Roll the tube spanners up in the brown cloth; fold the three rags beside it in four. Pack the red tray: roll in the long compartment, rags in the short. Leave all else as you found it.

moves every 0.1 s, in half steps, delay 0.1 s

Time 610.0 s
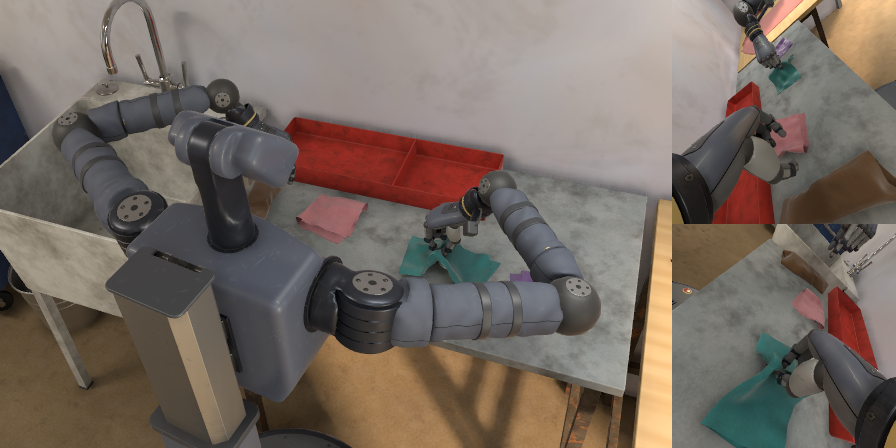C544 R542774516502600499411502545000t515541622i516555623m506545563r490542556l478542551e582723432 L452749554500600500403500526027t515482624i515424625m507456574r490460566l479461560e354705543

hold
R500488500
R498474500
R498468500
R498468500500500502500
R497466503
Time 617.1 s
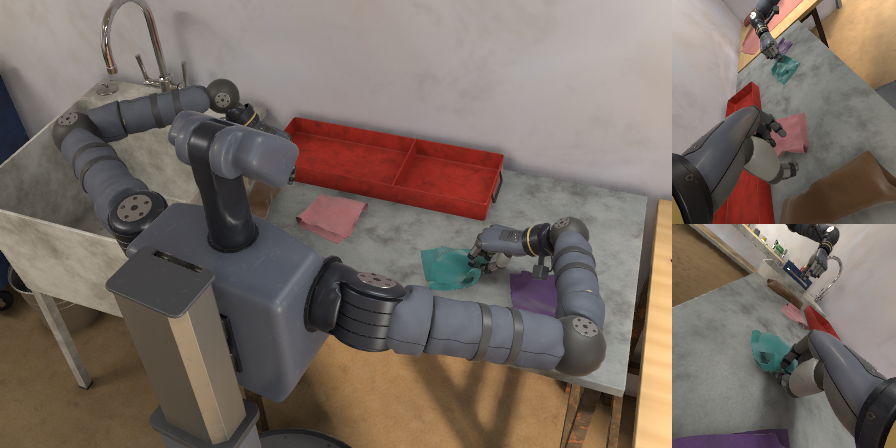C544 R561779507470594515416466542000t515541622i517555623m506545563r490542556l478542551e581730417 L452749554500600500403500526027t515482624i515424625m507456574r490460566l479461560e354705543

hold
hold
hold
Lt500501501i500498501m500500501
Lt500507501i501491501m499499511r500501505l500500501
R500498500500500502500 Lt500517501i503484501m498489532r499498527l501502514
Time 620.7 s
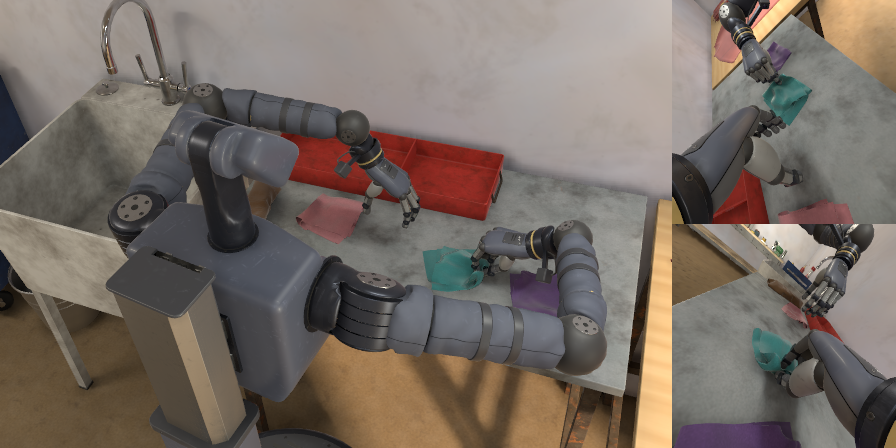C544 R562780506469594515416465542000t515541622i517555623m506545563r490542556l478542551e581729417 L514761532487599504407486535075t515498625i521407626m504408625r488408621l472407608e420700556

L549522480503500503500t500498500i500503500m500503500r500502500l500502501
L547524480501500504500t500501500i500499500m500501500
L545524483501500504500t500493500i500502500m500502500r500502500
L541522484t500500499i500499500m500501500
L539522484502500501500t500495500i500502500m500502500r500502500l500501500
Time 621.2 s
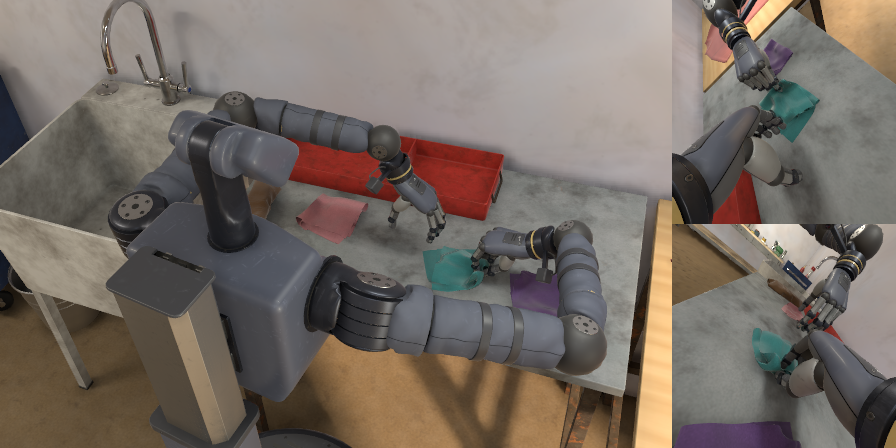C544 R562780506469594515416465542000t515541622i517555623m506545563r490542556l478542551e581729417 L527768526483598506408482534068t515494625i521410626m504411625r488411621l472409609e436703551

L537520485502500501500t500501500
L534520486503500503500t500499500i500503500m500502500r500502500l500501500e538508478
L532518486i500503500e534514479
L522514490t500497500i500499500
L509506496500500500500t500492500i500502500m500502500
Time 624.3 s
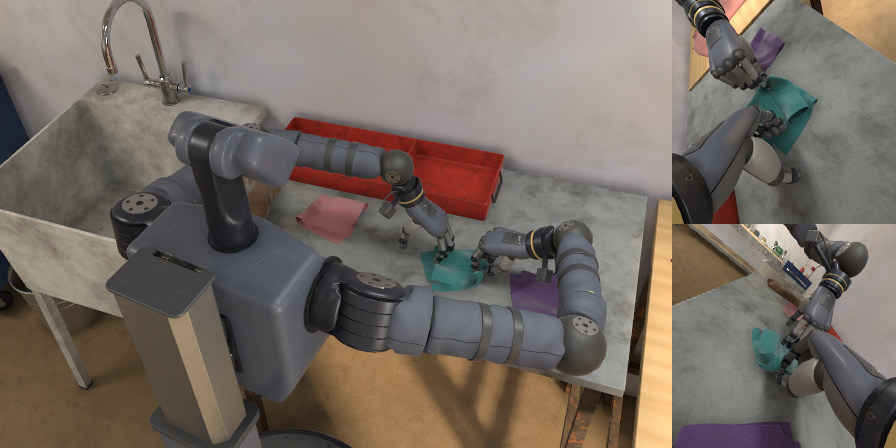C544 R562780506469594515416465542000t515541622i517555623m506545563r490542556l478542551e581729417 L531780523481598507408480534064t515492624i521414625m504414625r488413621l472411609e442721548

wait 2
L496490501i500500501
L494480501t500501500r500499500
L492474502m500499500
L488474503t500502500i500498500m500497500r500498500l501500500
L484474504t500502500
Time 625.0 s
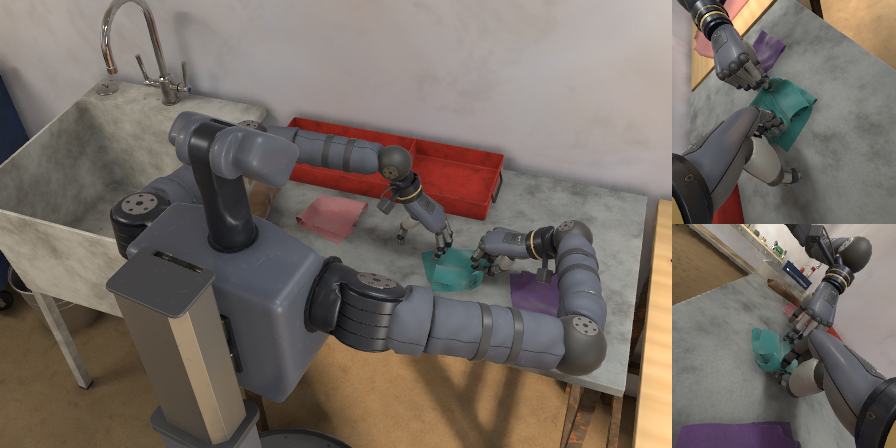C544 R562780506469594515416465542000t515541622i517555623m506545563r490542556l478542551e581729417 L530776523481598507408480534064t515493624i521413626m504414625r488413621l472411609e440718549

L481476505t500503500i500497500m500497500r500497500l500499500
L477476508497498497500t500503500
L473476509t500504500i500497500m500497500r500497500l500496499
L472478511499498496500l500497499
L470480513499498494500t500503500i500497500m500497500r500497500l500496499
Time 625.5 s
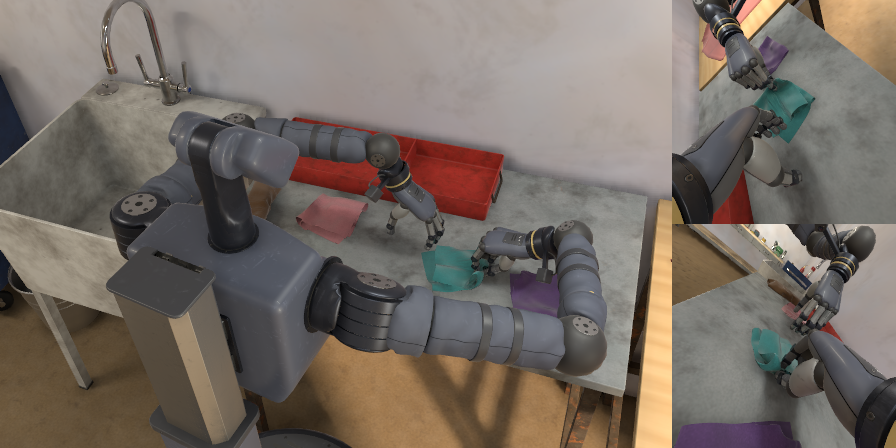C544 R562780506469594515416465542000t515541622i517555623m506545563r490542556l478542551e581729417 L524770525482598506408481534072t515497625i521410626m504410625r488409621l472409609e434716552

L468484514496498493500e456494515
L468488512497498495500t500502500i499498500m500497500r500497500l500497499e458494514
L470490511499498494500m500498500e462498511
L476492510499498494500e463504509
L487494507e481498505
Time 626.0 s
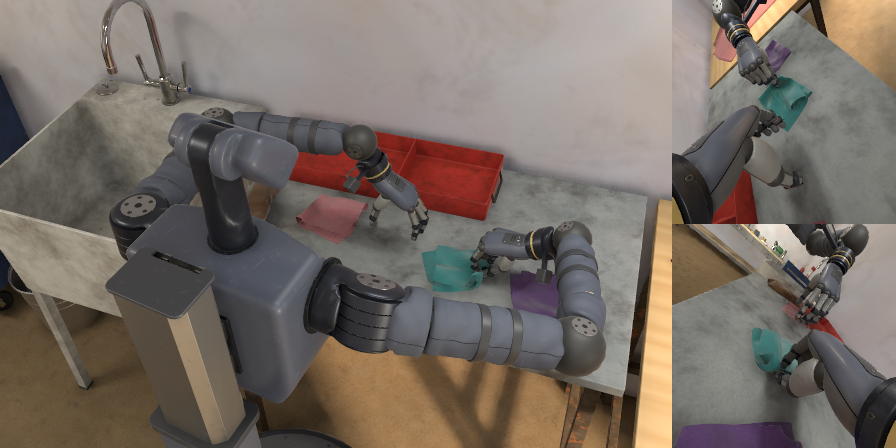C544 R562780506469594515416465542000t515541622i517555623m506545563r490542556l478542551e581729417 L516765529489599504406489532079t515500624i521406626m504406625r488405621l473405607e421715556

L494502501
hold
hold
L514500488506502499500t500499500m500501500r500501500l500501500
L528502479512502499500t500497500r500502500l500502501
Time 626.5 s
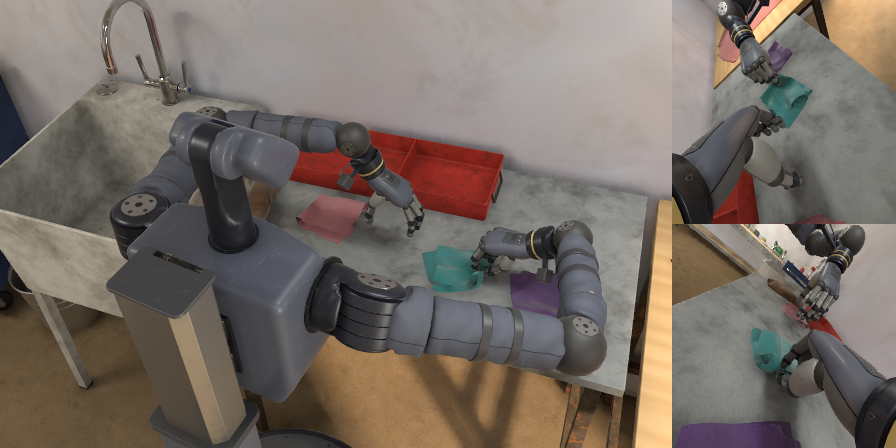C544 R562780506469594515416465542000t515541622i517555623m506545563r490542556l478542551e581729417 L515765529490599504406489532079t515500624i521406626m504406625r488405621l472404607e420715557

L533502475516500498500t501491501i500504500m500503500
L531504476516500498500t500499500i501500500m500501500r500502500
L527506477514502499500t500494500i500503500m500502500
L526506479512502499500t500502500m500502500r500502500l500502501
L524506482512500497500t500498500i500502500
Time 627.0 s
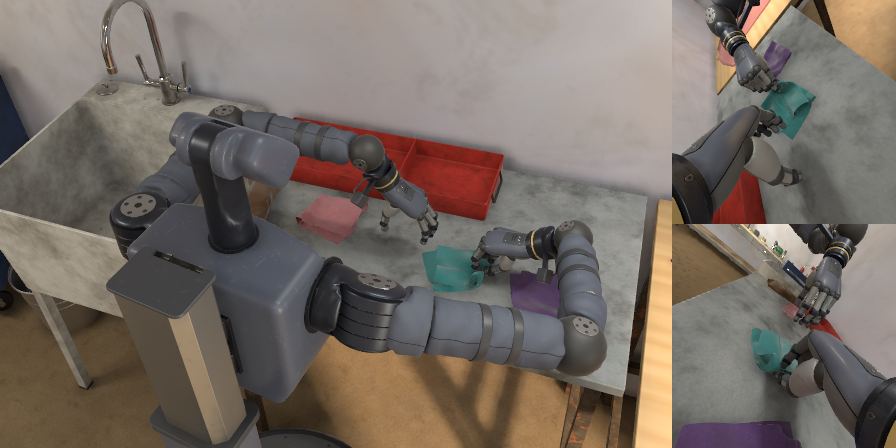C544 R562780506469594515416465542000t515541622i517555623m506545563r490542556l478542551e581729417 L523766523491598518406486531071t515494625i521409626m504408625r488408621l472406608e433712553

L522508482510500498500t500502500i500501500m500502500r500502500l500502501
L520510481510502498500t500497500m500501500
L517510484510502500500t500500499i500502500m500502500r500502500l500501501
L515512486508500500500t500496500
L513512487506500499500t500500499m500503500r500502500l500501500
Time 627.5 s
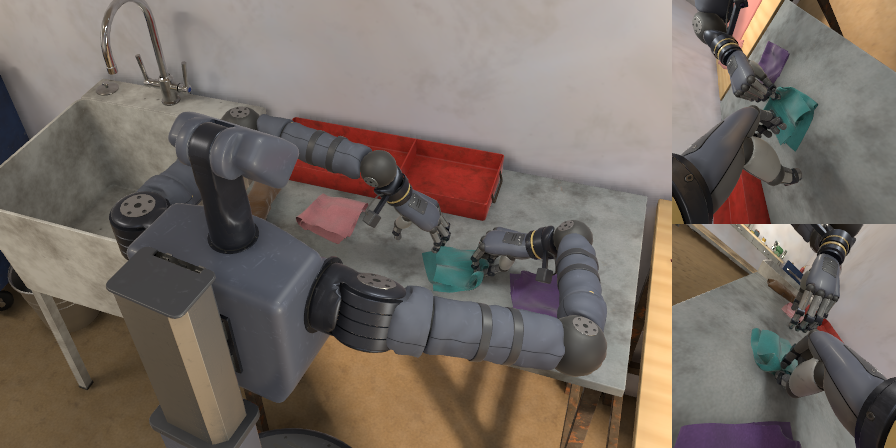C544 R562780506469594515416465542000t515541622i517555623m506545563r490542556l478542551e581729417 L529769519493596527406484531068t515494625i521410626m504410625r488410621l472409609e439712550

L509514487t500497500m500501500
L508514490504500499500t500493500i500503500m500503500r500502500l500502501
L506514492t500499500i500499500m500501500
L504516493t500502500i500501500e505502497
L502520493
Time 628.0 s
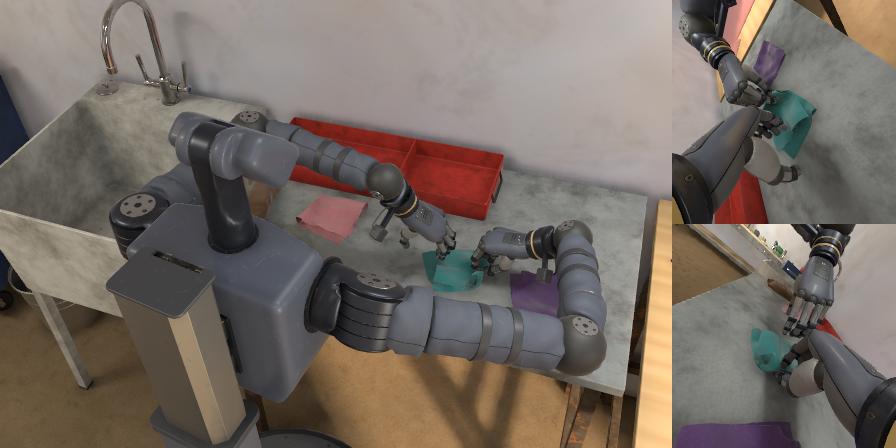C544 R562780506469594515416465542000t515541622i517555623m506545563r490542556l478542551e581729417 L532773516493595531406484530061t515489624i521412626m504414625r488413621l472411609e443713548

L501524494l500499500
L499526494
L496524493t500501500i500501500
L490516486
L487506479
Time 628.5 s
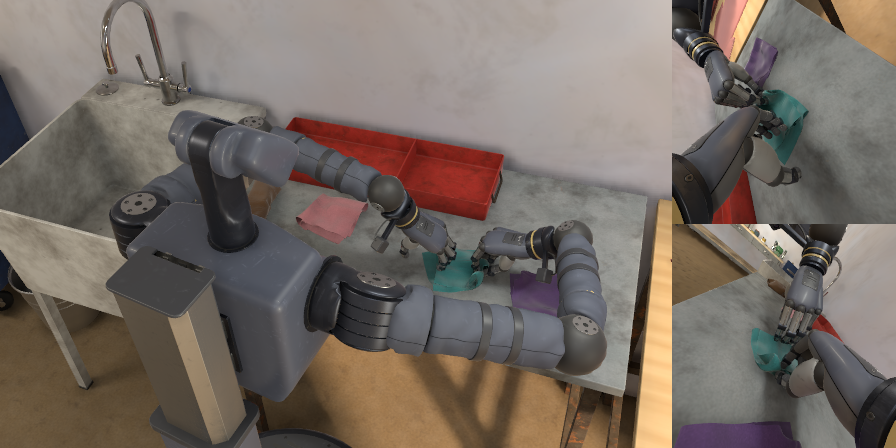C544 R562780506469594515416465542000t515541622i517555623m506545563r490542556l478542551e581729417 L532779514493595530406484530064t515492624i521413626m504413625r488413621l472411609e444716547

L489498480
L490492486
L490480492
L489472498t500501500i500499500m500499500
L488474503
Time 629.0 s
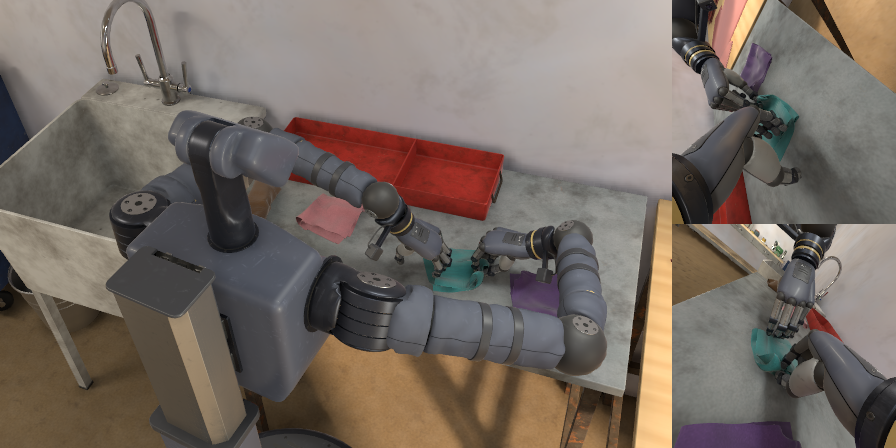C544 R562780506469594515416465542000t515541622i517555623m506545563r490542556l478542551e581729417 L528777510493595531406484530064t515493624i521414626m504413625r488413621l472411609e443715548

L488480503t500502500i500498500m500498500r500499500l500498499
L489484507498500500500m500499500
L488484509496500501500t500502500i500498500m500498500r500498500l500497499
L486484510496500501500
Re500502500 L486484512494500499500t500502500i500498500m500498500r500497500l499495499e480486511
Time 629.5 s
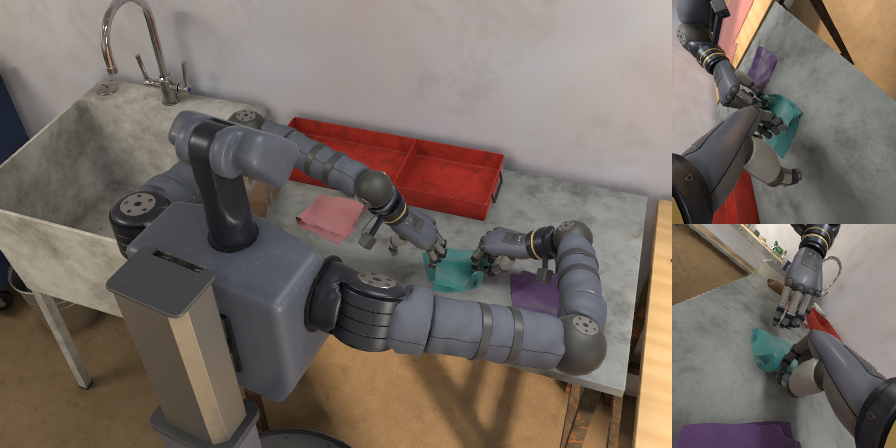C544 R562780506469594515416465542000t515541622i517555623m506545563r490542556l478542551e581729417 L525771511493596529406484530068t515495624i521411626m504411625r488411621l473411609e439713550

L485484514492500500500r500498500e476486512
L483486516492500502500t500502500i500498500m500498500r500498500l500498499e478498510
L484486518490500502500t500502500e476502510
L484488520490498500500t500503500i500498500m500498500r500498500l500498499
L483490523488498501500l500499500
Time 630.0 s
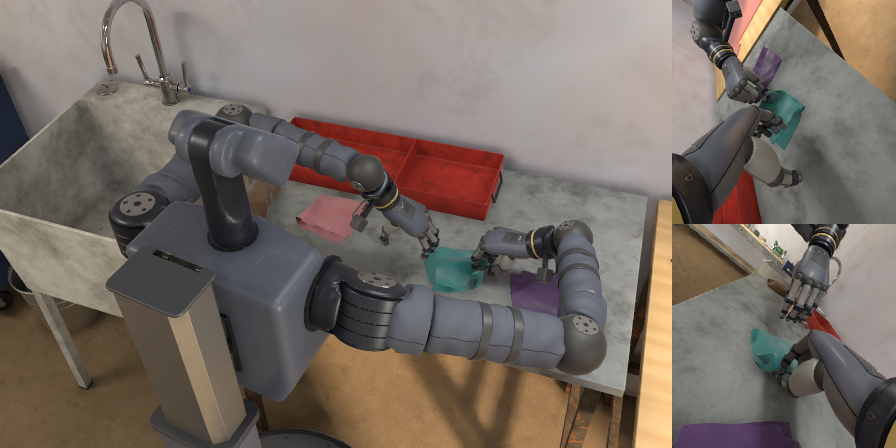C544 R562780506469594515416465542000t515541622i517555623m506545563r490542556l478542551e581729417 L521767516492597521406486531073t515497624i521409626m504409625r488409621l472407608e432711553

L481490525488500501500t500502500i500498500m500498500r500498500
L480492528486500501500l500499500
L480494528486498501500t500502500i500498500m500498500r500498500l500498499
L481494531486498501500
L481496533486500503500
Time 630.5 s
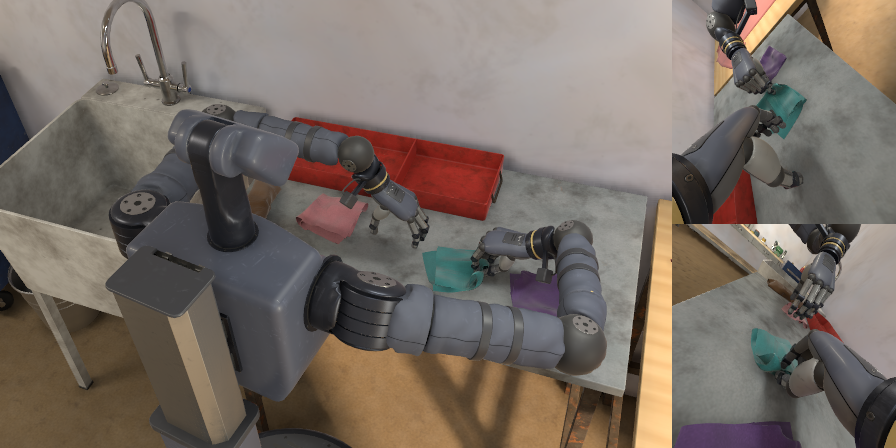C544 R562780506469594515416465542000t515541622i517555623m506545563r490542556l478542551e581729417 L516765522491599509406489532079t515500624i521406626m504406625r488406621l472405607e422714556

L489498521490500502500
Ll500498499
hold
hold
R502502500 L483496508t500501500i500498500m500498500r500498500l499497499
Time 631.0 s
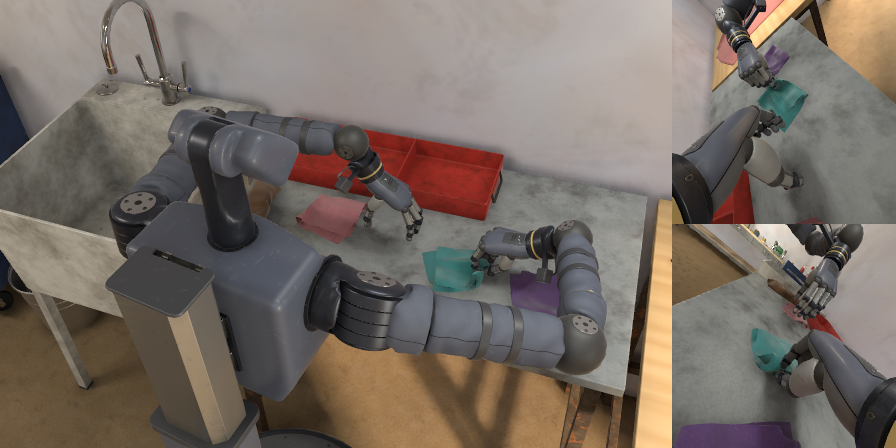C544 R562780506469594515416465542000t515541622i517555623m506545563r490542556l478542551e581729417 L514765526490599503406490532080t515501624i521406626m504406625r488405621l473407608e420715556

R502502500i503484494 L465492519500500498500t500502500i500497500m500497500r500497500l499495498
R501502498t502509497i502489497m500500502r500500502l500499501 L459488524
R501500498t500497500i499501500m500500504r500498506l501499503 L460488522500500498500t500502500i500498500m500498500r500498500
R505500497t499490502i497509501m500498508l501497506 L462490522
R505500497m500499506r500498507l501498507 L462492522500500498500t501502500i500499500m500498500r500498500l500499499e451494504
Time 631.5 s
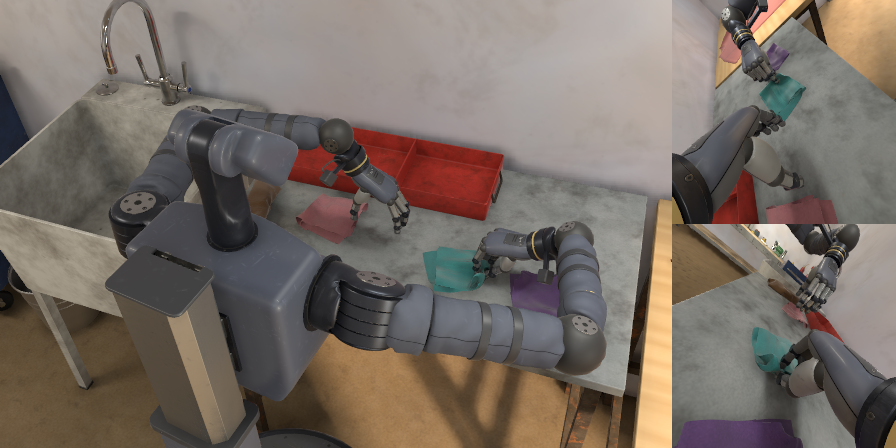C544 R563781506469594515416465542000t515538623i517555624m506544566r490541560l478541553e581729417 L505762531492600503406491532086t514503624i521402626m504403625r487402621l472402606e409715558

R503498497t499488502i498512502 L461490524e455490503
R504494499t500494501i499506501m500500502r500500503e501500498 L461490524t500503500i500498500m500497500r500497500l500497499
R504492499t500494500i500506500m500500502r500500502 L460492522500500498500t500502500
R504490499500500498500t500498500i500502500m500500502 L462490524t500504500i500496500m500496500r500496500l500495497
R500486498499500494500t500497500i500503500m500500502 L460494522498498499500
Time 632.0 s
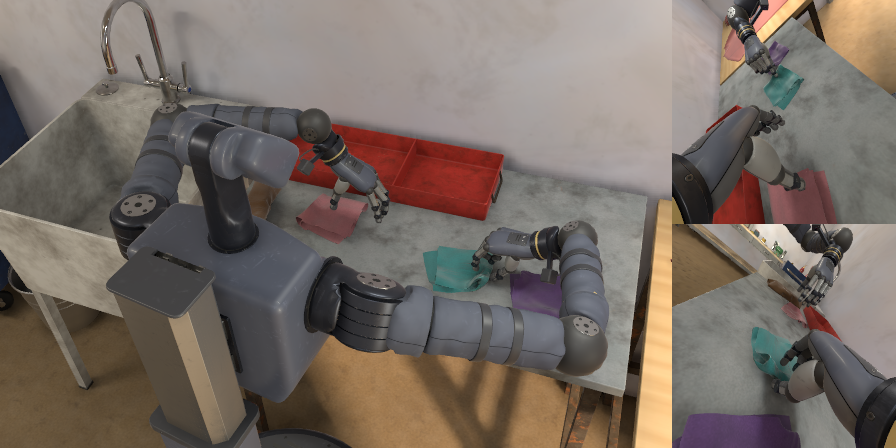C544 R565780505469594515416466542015t515526625i515568625m507543572r490540566l479539559e582728417 L494760538494600503405493532092t515507624i521400626m504400625r487399622l472400605e396713558

R500478500498500492500t500497500i500502500 L460492522498496499500t500503499i500497499m500496500r500496500l500497498
R500474500496500491500i500502500 L461492524500496498500t500502499
R500470498495500489500i500502500 L460492522499496496500t500503499i500496499m500497500r500497500l500497499
R500468500495500489500 L460494522
R498468500496500491500t501498500i500502500 L460494522500498498500i500496499
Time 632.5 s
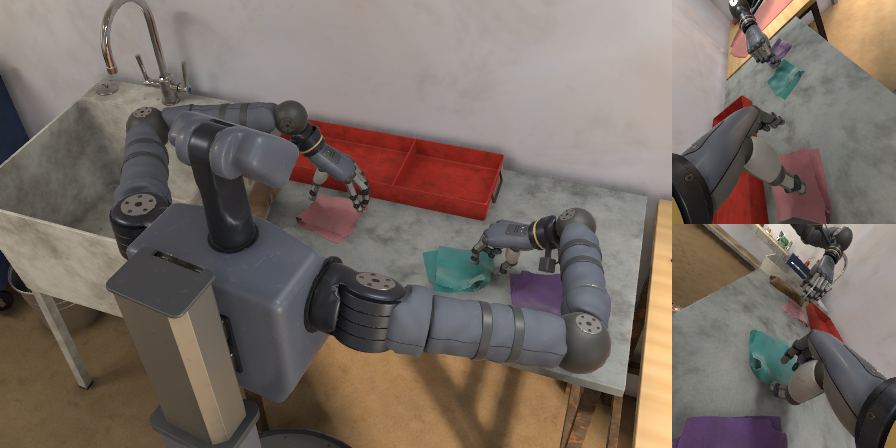C544 R565774505476596512414473543019t515523625i515571625m507543574r490540566l479539559e582725416 L484758543496600501404496529096t515511623i521398625m504395626r487394622l472396602e385714557

R497468503496498491500 L460492522500496498500
R495466505496496491500t500497500i500502500 L460492520500496498500
R492464508496494491500 L460494522500498498500
R490464511496494491500t500497500i500502500 L460494522500498498500
R489462513496494491500 L460494522500498498500
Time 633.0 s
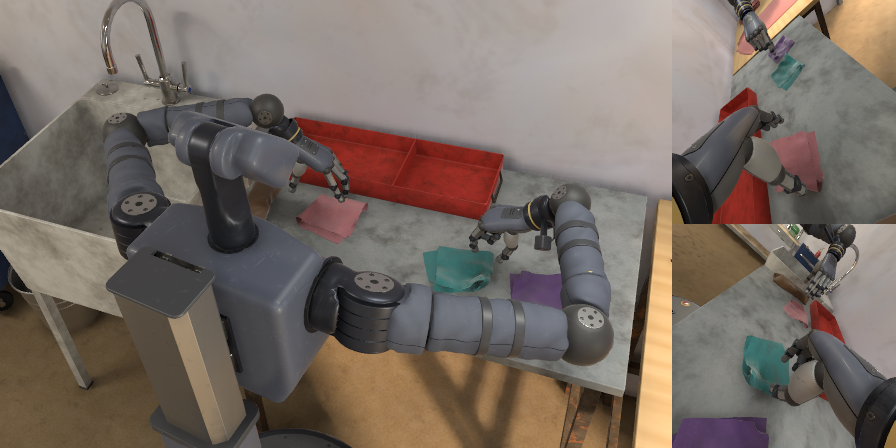C544 R564764506486599507410484541024t515520625i515574626m507543574r490540566l479539559e583722419 L472756550499600501404498527096t515512623i521396625m504394626r487393622l472395602e371715552

R488464511496494491500t500499500 L463494519500498498500
R493478506497496495500 L478496511
R499492502
L500500500
hold
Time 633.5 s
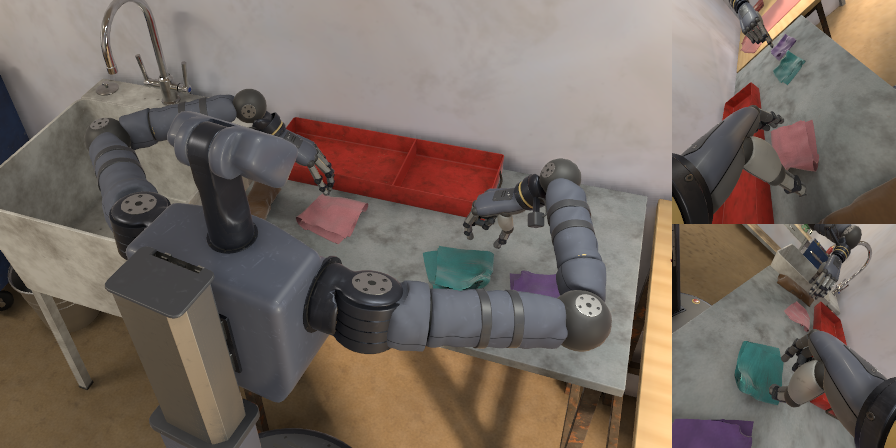C544 R562757508491599504408490538026t515518625i515575626m507543574r490540566l479539559e583720422 L466755553500600501403500526096t515512623i521396625m504394626r487393622l472395602e366715550

hold
hold
hold
hold
hold
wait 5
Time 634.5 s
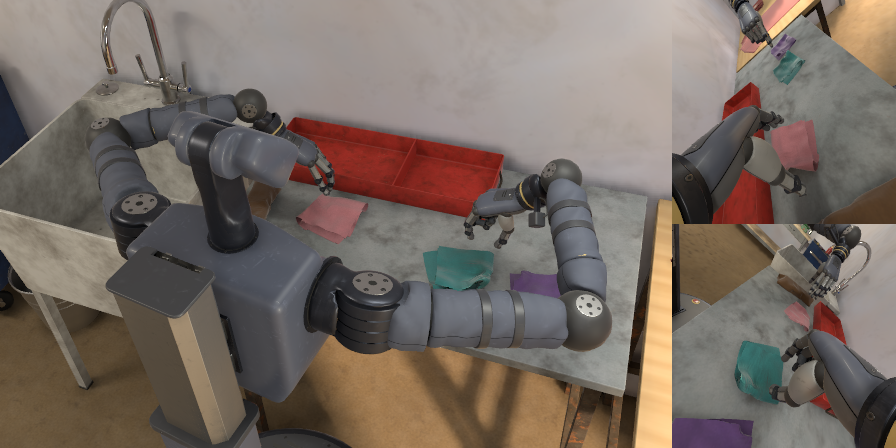C544 R562758508491599504408490539026t515518625i515575626m507543574r490540566l479539559e583720422 L466755553500600501403499526096t515512623i521396625m504394626r487393622l472395602e366715550

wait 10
L486500503
L473500507498498500500e474490488
L463500507e465492482
L459498508
L457500508500498500500
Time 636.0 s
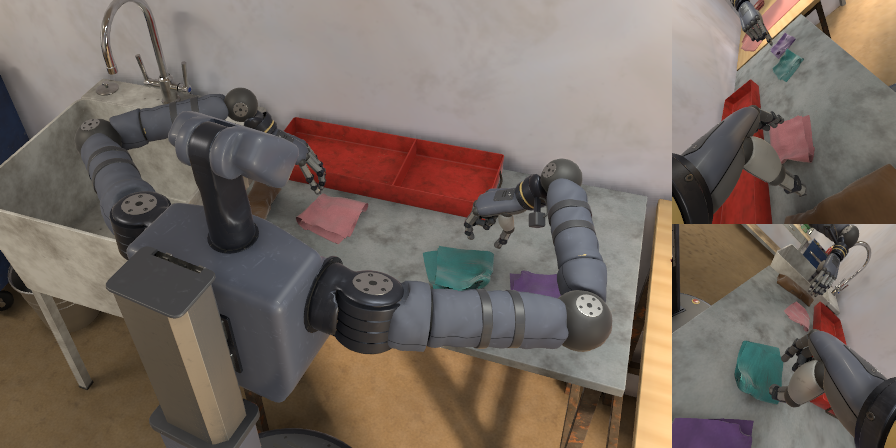C544 R562757508491599504408490539026t515518625i515575626m507543574r490540566l479539559e583720422 L459755555500600500403500525096t515512623i521396625m504394626r487393622l472395602e360714547

L455500511
L453500511
L453500509
L455500509
L457500510
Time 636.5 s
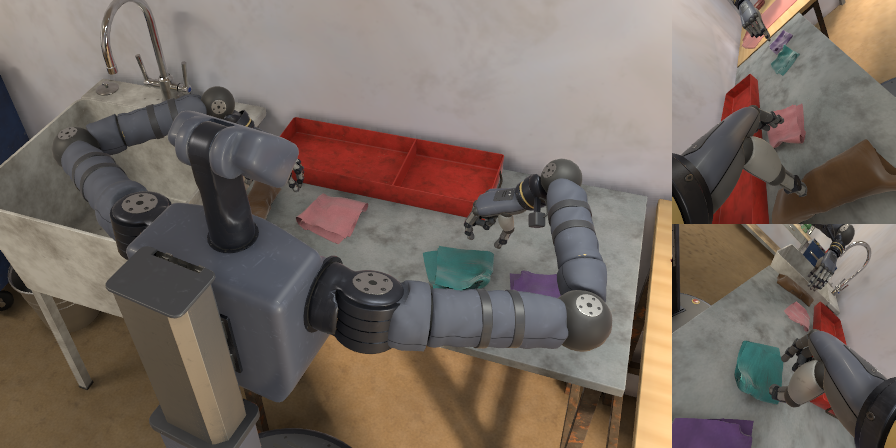C544 R562758508491599504408490539026t515518625i515575626m507543574r490540566l479539559e583720422 L447755558500600500403500524096t515512623i521396625m504394626r487393622l472395602e351714541

L459506510
L461514509
L463522509
L467526508
L472526505
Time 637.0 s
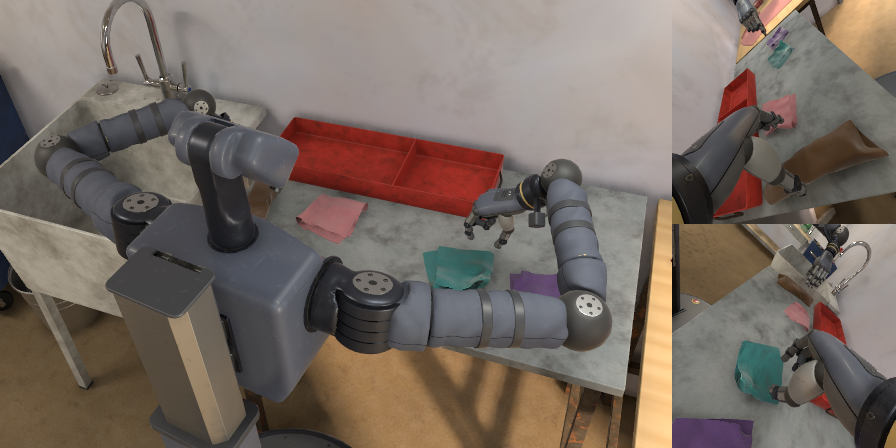C544 R562758508491599504408490539026t515518625i515575626m507543574r490540566l479539559e583720422 L436759560500600500403500524096t515512623i521396625m504394626r487393622l472395602e344714535

L476522504
L486512503
L496504501
hold
hold
hold
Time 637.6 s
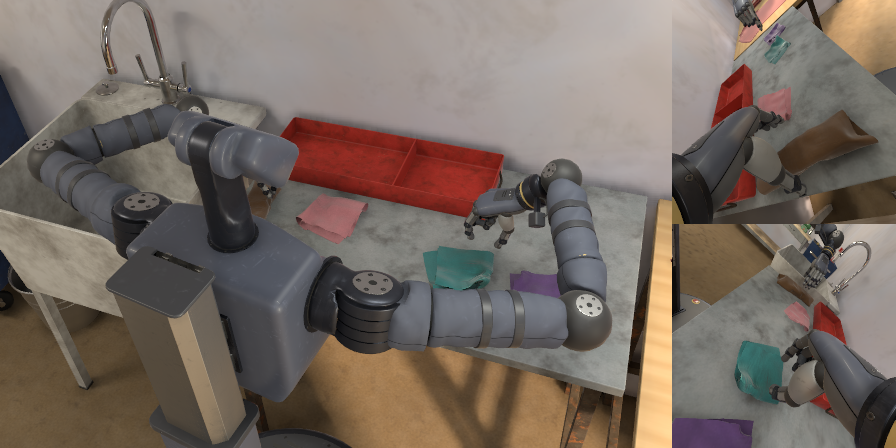C544 R562758508491599504408490539026t515518625i515575626m507543574r490540566l479539559e583720422 L432763561500600500403500524096t515512623i521396625m504394626r487393622l472395602e341714532

hold
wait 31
L502508500
L506516499500500498500
L507522496
L505526497500502500500
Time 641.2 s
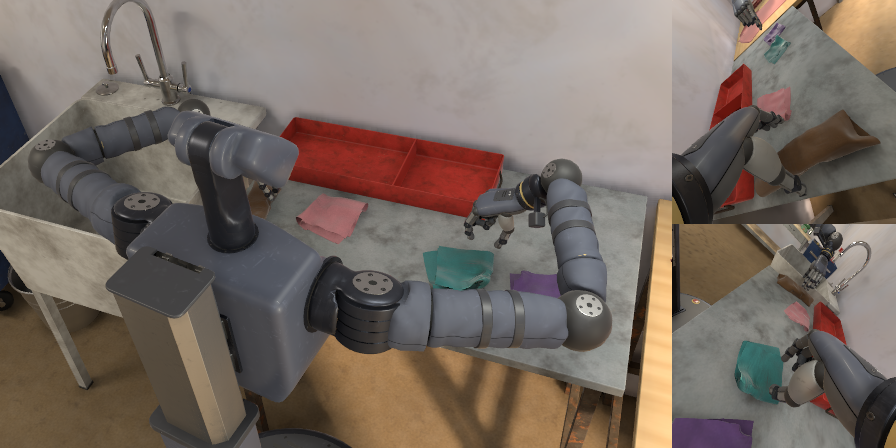C544 R562758508491599504408490539026t515518625i515575626m507543574r490540566l479539559e583720422 L433765561500600499403500524096t515512623i521396625m504394626r487393622l472395602e341714532

L505528497
L506528499
L504530499
L502532500
L501530498
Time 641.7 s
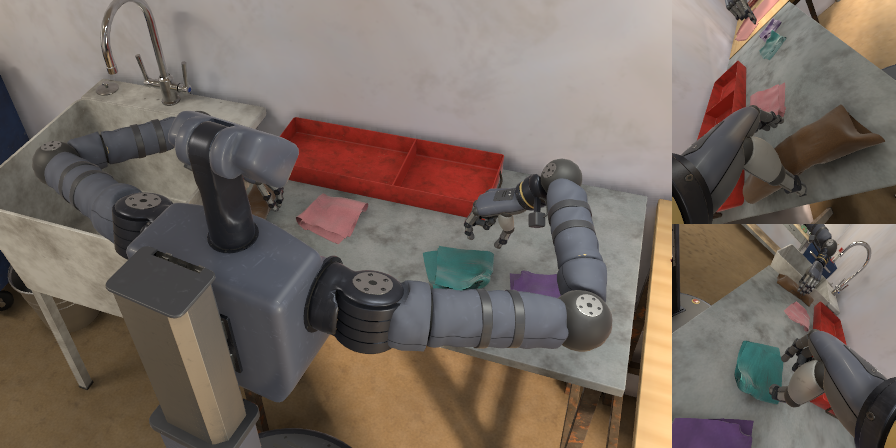C544 R562758508491599504408490539026t515518625i515575626m507543574r490540566l479539559e583720422 L435774560500600499403500525096t515512623i521396625m504394626r487393622l472395602e343717533

L500530498
L500528500
L500526500
L500522500
L500520500e503498503
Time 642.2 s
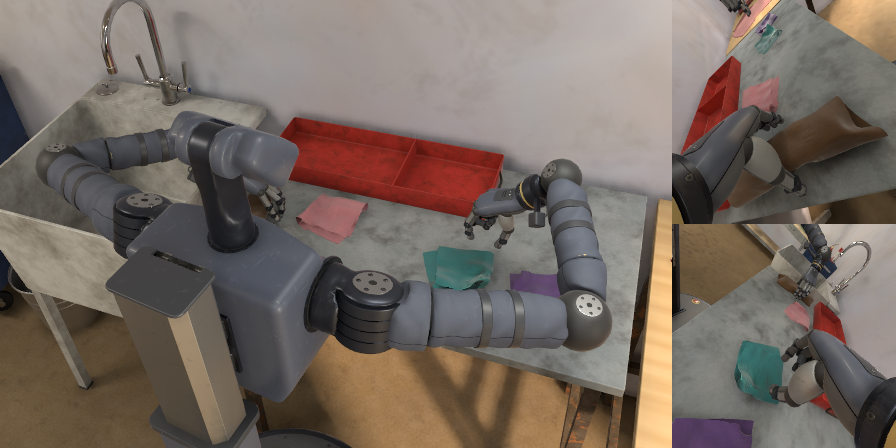C544 R562758508491599504408490539026t515518625i515575626m507543574r490540566l479539559e583720422 L435781560500600499403500525096t515512623i521396625m504394626r487393622l472395602e343718534

hold
L500502500
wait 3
Lt500494502i500501501r500505500l500504502
Lt500490503i500503501m500501500
Lt500496501m500502500r500502500l500501501
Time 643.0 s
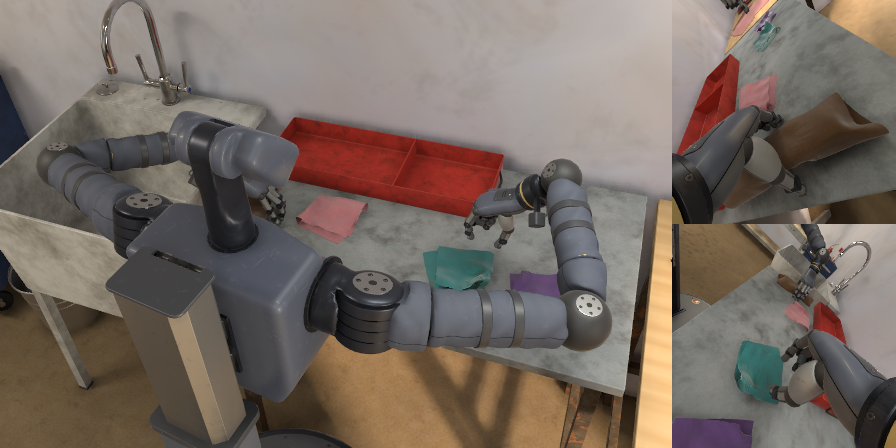C544 R562758508491599504408490539026t515518625i515575626m507543574r490540566l479539559e583720422 L435783560500600500403500525096t515510624i521396625m504394626r487396622l472398603e344718534

Lt500497501i500503501m500501500r500501500l500500501
Lt500493501i500505501m500502500r500504500l500502501
Lt500486503i500508502m500503501r500504500
Lt500499499i500502499m500504500r500505500l500503502
Li500500499m500504500
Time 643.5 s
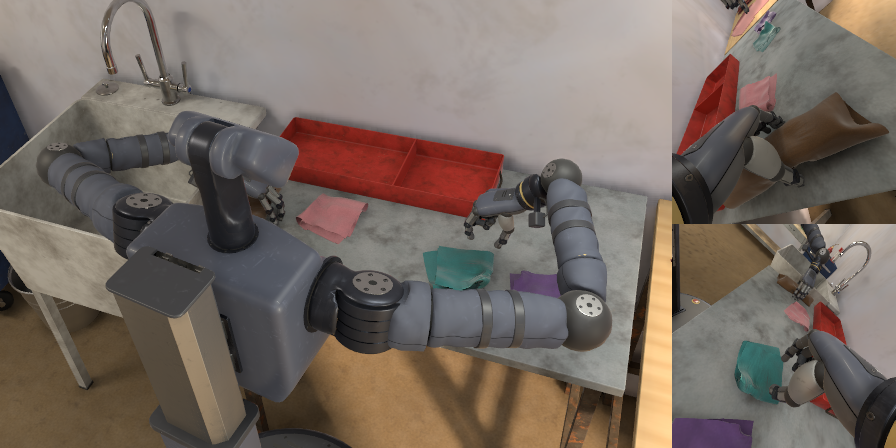C544 R562758508491599504408490539026t515518625i515575626m507543574r490540566l479539559e583720422 L435783560500600500403500525082t515497627i521404627m504397626r487401622l473403606e344718534

Li500499498m500503499
Lt500502499m500504499
Lt500498500m501500500r500503500l500502501
Lt500499500m500502500r500501500l499500500
Lt500495500i500505500m500506500r500505500l500502501
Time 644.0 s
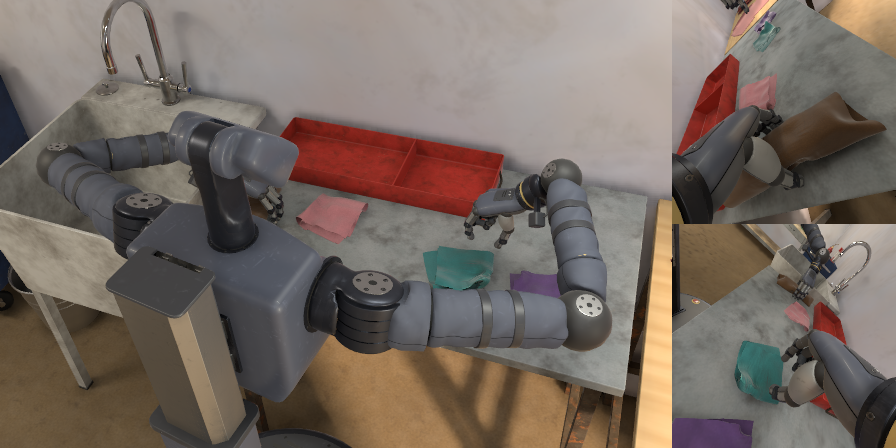C544 R562758508491599504408490539026t515518625i515575626m507543574r490540566l479539559e583720422 L435783560500600500403500525084t515501625i521404625m504401625r488405622l472404606e344718534

Lt500496500m500505500l500503501
Lm500505500
Lt500496500i500503500m500501500
Lt500498500i500504500m500502500r500503500l500505502
Lt500496500i500505500m500505500r500505500
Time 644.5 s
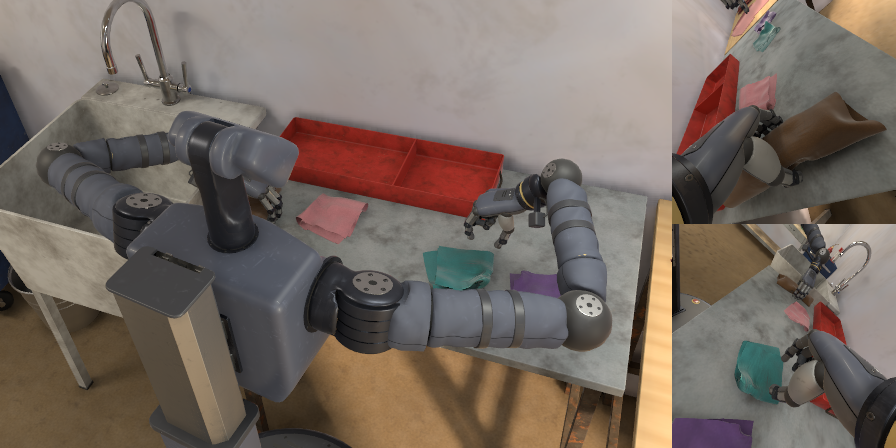C544 R562758508491599504408490539026t515518625i515575626m507543574r490540566l479539559e583720422 L435783560500600500403500525072t515496625i521410625m504408625r488409622l472407608e344718534

Lt500497500
Lt500497500m500505500
Lt500494500i500505500m500501500
Lt500499500i500501500m500502500
Lt500496500i500504500m500502500r500507500l500506500
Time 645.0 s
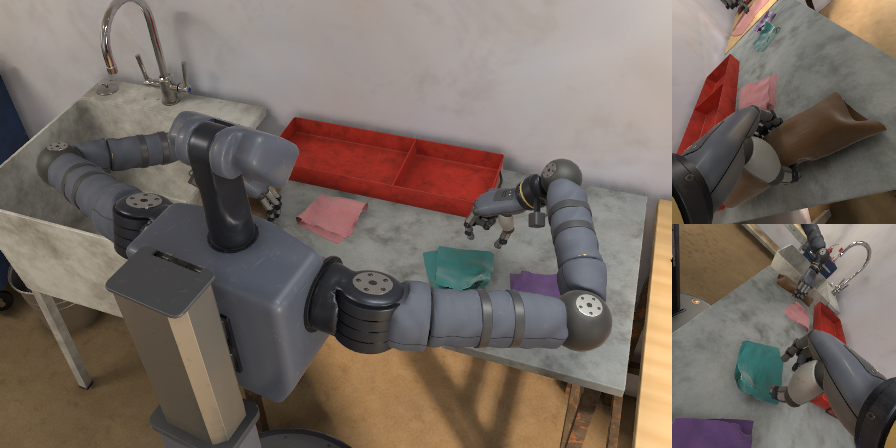C544 R562758508491599504408490539026t515518625i515575626m507543574r490540566l479539559e583720422 L435783560500600500403500525060t515490625i521417625m504413625r488414622l472412610e344718534

Lt500499500i500503500r500503500l500503500
Lt500497500m500505500r500504500l500502499
Lt500497500i500502500m500501500r500504500l500503499
Lt500487499i500506500m500503500r500505500l500505500
Lt501478497i500511499m500505499r500504500
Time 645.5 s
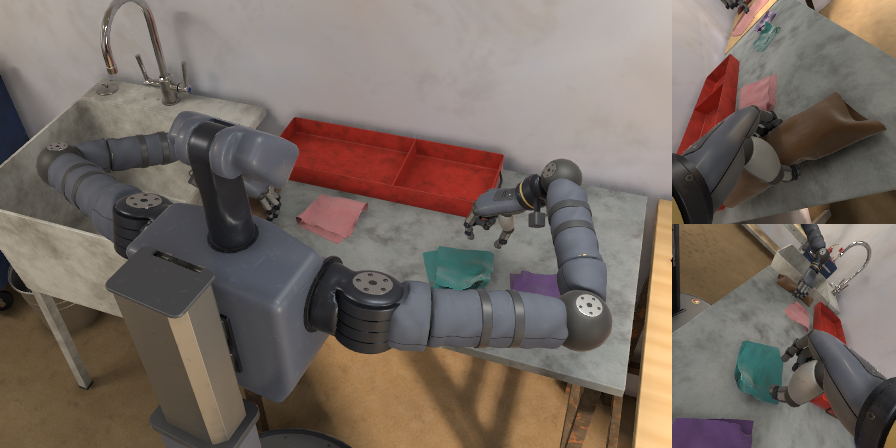C544 R562758508491599504408490539026t515518625i515575626m507543574r490540566l479539559e583720422 L435783560500600500403500525055t515488625i521420625m504417625r488420622l472418609e344718534

Lt501477496i500512499m500507499r500503500l500503500
Lt501479495i500513498m500508499r500505500l500505500
Lt501483495i500513498m500508499r500507500l500507500
Lt501484496i499513498m500507500r500507500l500507500
Li499513498r500507500
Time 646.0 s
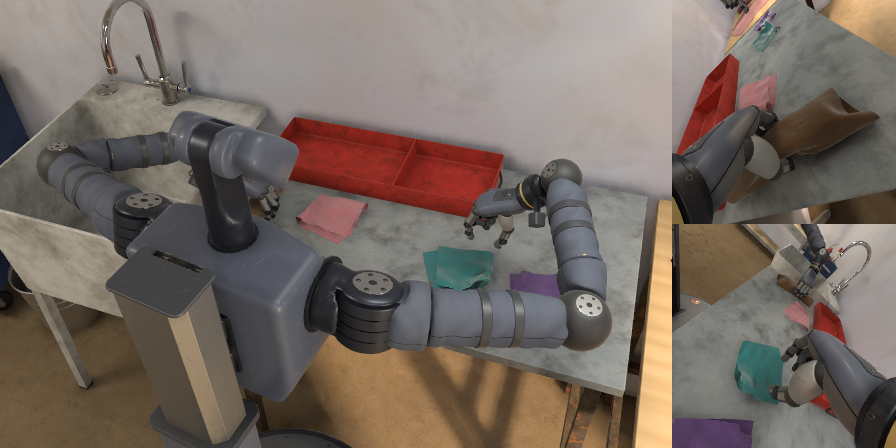C544 R562758508491599504408490539026t515518625i515575626m507543574r490540566l479539559e583720422 L435783560500600500403500525029t516472622i521428625m504427624r488426622l472425609e344718534

Lt501485496i499512498m500504500l501505500
Lt501483496i500513498m500504499r500505499l501505500
Lm500504499r500505499
Lt501483495i500512497r500505499l501505500
Lm500504499l501502500
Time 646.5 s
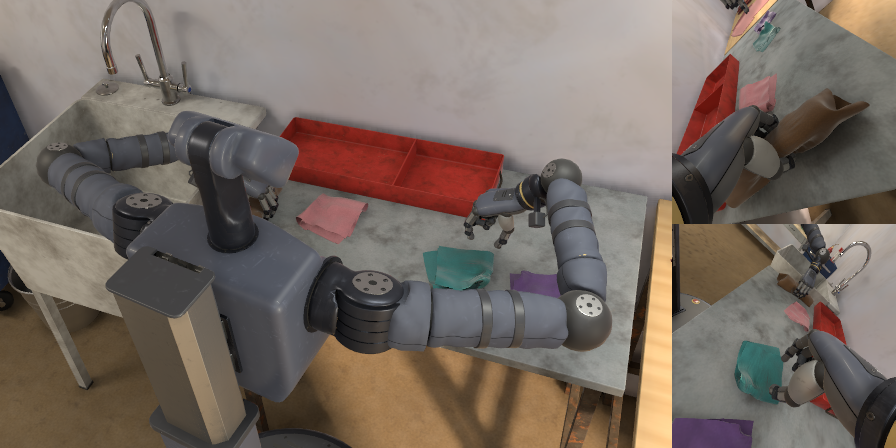C544 R562758508491599504408490539026t515518625i515575626m507543574r490540566l479539559e583720422 L435783560500600500403500525024t517470623i521431625m504431624r487431622l472429610e344718534

hold
Ll501502499
hold
Lt500484496i500511498m500502500r500504500
hold
